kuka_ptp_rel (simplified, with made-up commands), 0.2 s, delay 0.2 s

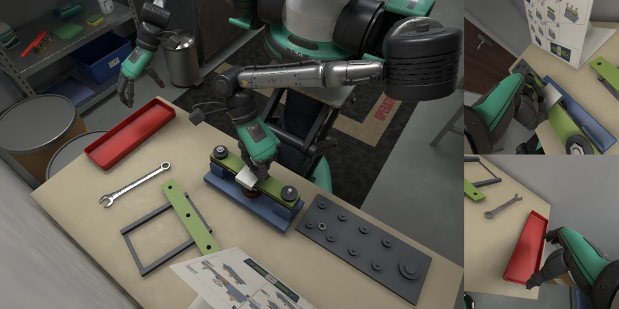R joints 87 102 -79 139 -118 64 -125, 404 -342 955, 0 2 -100, 98 -19 -1, 96, tips 15 -12 123, 21 106 124, 4 106 125, -13 107 122, -28 104 102. L joints 124 17 -116 106 95 -101 156, 441 77 954, 1 0 -100, -28 -96 0, 4, tips 16 -33 106, 20 -59 108, 6 -45 62, -10 -42 56, -22 -42 51. Torso joints 232. Base. Camera 772 282 1542, -46 -38 -80, -60 80 -3

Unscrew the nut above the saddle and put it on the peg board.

R: PTP_REL {A1 0.00, A2 -0.09, A3 0.01, A4 -0.02, A5 -0.03, A6 0.06, A7 0.05}
L: PTP_REL {A1 -0.01, A2 0.04, A3 -0.02, A4 -0.01, A5 -0.03, A6 0.03, A7 -0.05}
L: GRIP(0.0)
L: SET_thumb({thumb_x -1.1, thumb_y 5.1, thumb_z 3.1})
L: SET_index({index_x -0.7, index_y -4.5, index_z 2.9})
